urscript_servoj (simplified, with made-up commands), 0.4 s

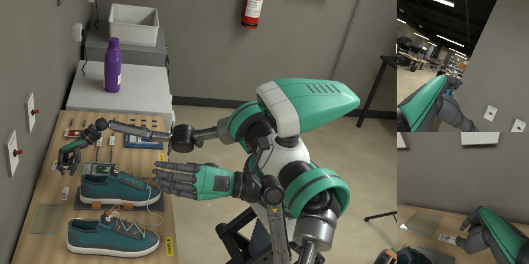R joints 51 34 -7 54 60 -60 11, 690 -384 68, 19 57 -80, 95 -31 0, 7, tips 15 31 125, 15 62 126, 6 44 74, -10 40 66, -21 39 59. L joints 55 43 2 127 55 -70 79, 496 192 510, 54 -80 -28, -82 -42 -39, 96, tips 15 12 123, 21 -106 124, 4 -106 125, -13 -107 122, -28 -104 102. Torso joints 253. Base. Camera 782 865 1062, -37 -77 -53, -93 35 15
right: servoj([0.8983, 0.5903, -0.1239, 0.9472, 1.0472, -1.0437, 0.1880])
right: rq_move(237)
right: set_thumb([0.015, 0.031, 0.125])
right: set_index([0.015, 0.062, 0.126])
right: set_middle([0.006, 0.044, 0.074])
right: set_ring([-0.010, 0.040, 0.066])
right: set_little([-0.021, 0.039, 0.059])
left: servoj([0.9582, 0.7534, 0.0345, 2.2131, 0.9549, -1.2251, 1.3786])
left: rq_move(0)
left: set_thumb([0.015, 0.012, 0.123])
left: set_index([0.021, -0.106, 0.124])
left: set_middle([0.004, -0.106, 0.125])
left: set_ring([-0.013, -0.107, 0.122])
left: set_little([-0.028, -0.104, 0.102])
set_torso([0.253])
set_base([0.000, 0.000, 0.0000])

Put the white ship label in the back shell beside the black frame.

right: servoj([0.9960, 0.5294, -0.1419, 0.7668, 1.0868, -1.0258, 0.0244])
right: rq_move(238)
right: set_little([-0.021, 0.039, 0.060])
left: servoj([0.9578, 0.7530, 0.0351, 2.2129, 0.9561, -1.2245, 1.3778])
set_base([0.000, 0.000, 0.0004])
